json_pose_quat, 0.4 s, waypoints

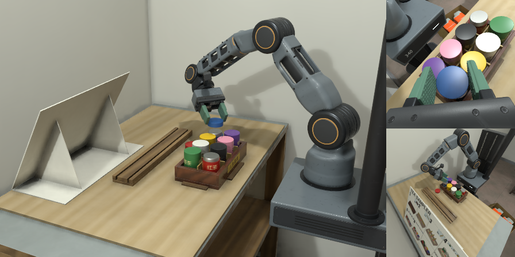R 432 -34 944, -60 60 -53, 71 71 0, 51. Base. Camera -54 1205 1444, 39 -84 -38, -91 -41 0
{"arm": {"position": [0.432, -0.034, 0.944], "rotation": [0.449, -0.336, -0.807, -0.186], "gripper": 0.051}, "base": [0.000, 0.000, 0.000]}

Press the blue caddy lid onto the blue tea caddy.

{"arm": {"position": [0.430, -0.034, 0.925], "gripper": 0.041}}
